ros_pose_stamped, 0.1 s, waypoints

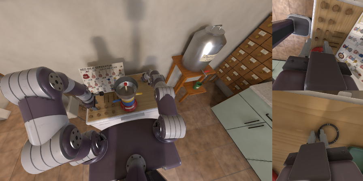R 672 -245 29, 40 17 -90, 36 -93 -1, 19. L 343 228 235, 0 0 -100, 100 1 0, 44. Base. Camera 11 -15 887, 52 -12 -84, -22 -98 0
right_pose: {position: {x: 0.6717, y: -0.2450, z: 0.0291}, orientation: {x: -0.958, y: -0.177, z: -0.220, w: 0.048}}
right_gripper: {position: 0.0188}
left_pose: {position: {x: 0.3425, y: 0.2279, z: 0.2354}, orientation: {x: 0.705, y: 0.709, z: 0.002, w: 0.001}}
left_gripper: {position: 0.0440}
base: {forward: 0.0000, left: 0.0000, turn_left: 0.000}

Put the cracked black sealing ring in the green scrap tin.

right_pose: {position: {x: 0.6720, y: -0.2449, z: 0.0278}, orientation: {x: -0.960, y: -0.169, z: -0.218, w: 0.048}}
right_gripper: {position: 0.0000}
left_pose: {position: {x: 0.3428, y: 0.2285, z: 0.2353}, orientation: {x: 0.705, y: 0.709, z: 0.002, w: 0.003}}
base: {forward: 0.0003, left: 0.0000, turn_left: -0.001}
